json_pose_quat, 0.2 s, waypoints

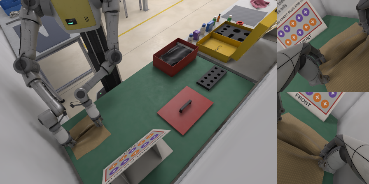R 771 -154 836, 1 0 -100, 85 52 1, 1, tips 17 43 132, 25 60 135, 6 60 134, -11 46 60. L 658 6 845, 3 1 -100, -85 -52 -3, 41, tips 14 -22 134, 26 -79 136, 7 -80 135, -11 -43 72. Base. Camera 1139 336 1727, -61 -2 -79, 12 99 -11
{"right": {"position": [0.771, -0.154, 0.836], "rotation": [0.002, 0.489, 0.872, 0.002], "gripper": 0.001, "thumb": [0.017, 0.043, 0.132], "index": [0.025, 0.060, 0.135], "middle": [0.006, 0.060, 0.134], "ring": [-0.011, 0.046, 0.060]}, "left": {"position": [0.658, 0.006, 0.845], "rotation": [0.014, -0.872, 0.489, -0.010], "gripper": 0.041, "thumb": [0.014, -0.022, 0.134], "index": [0.026, -0.079, 0.136], "middle": [0.007, -0.080, 0.135], "ring": [-0.011, -0.043, 0.072]}, "base": [0.000, 0.000, 0.000]}

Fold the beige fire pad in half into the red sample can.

{"right": {"position": [0.770, -0.154, 0.835], "rotation": [0.001, 0.489, 0.872, 0.002], "gripper": 0.000, "thumb": [0.017, 0.051, 0.129], "index": [0.024, 0.054, 0.133], "middle": [0.006, 0.055, 0.132]}, "left": {"position": [0.656, 0.004, 0.843], "rotation": [0.014, -0.872, 0.490, -0.009], "index": [0.026, -0.079, 0.135], "middle": [0.007, -0.080, 0.136]}}
